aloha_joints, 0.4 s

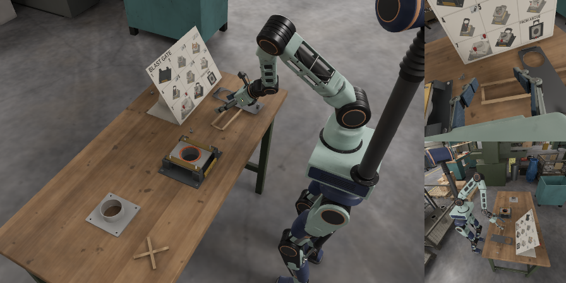R joints -20 46 -40 134 -30 -49 -142, 552 -106 99, 73 -5 -68, -7 -100 0, 96. Torso joints 436. Base. Camera 6 1011 1140, 33 -61 -72, -88 -47 -1
[-0.353, 0.797, -0.691, 2.346, -0.524, -0.853, -2.481, 0.70, 0.436, 0.000, 0.000, 0.000]

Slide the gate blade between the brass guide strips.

[-0.120, 0.866, -0.737, 2.270, -0.721, -0.958, -2.445, 0.79, 0.436, 0.000, 0.000, 0.000]
